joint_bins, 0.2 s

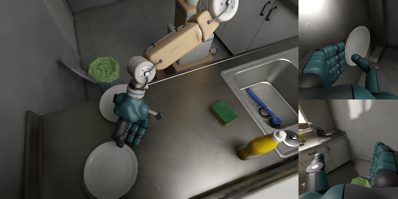R joints 22 38 45 121 -79 -4, 598 -353 172, 50 85 -16, 83 -52 -18, 156, tips 0 -96 181, 43 93 184, 14 93 184, -14 93 184, -43 93 184. L joints 25 39 52 13 -48 -142, 627 683 72, 47 45 -76, 55 53 65, 18, tips 0 24 180, 43 -21 183, 14 -21 183, -14 -21 183, -43 -21 183. Torso joints 628. Camera 563 903 673, -11 -49 -86, -95 32 -7

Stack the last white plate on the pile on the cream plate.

128 128 127 128 128 128 255 128 128 128 128 128 128 128 128 128 128 128 128 128 128 128 121 127 158 122 99 145 56 128 128 128 128 127 128 128 127 128 128 126 129 128 127 128 128
